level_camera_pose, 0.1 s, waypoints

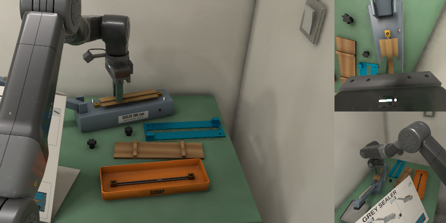R -118 693 1106, 0 100 0, -39 0 92, 15. Base. Camera 780, 3 56 83, 100 -5 0
R471673526500600500461500592015 B500500500

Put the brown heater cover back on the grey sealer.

R471674526500600500461500592000
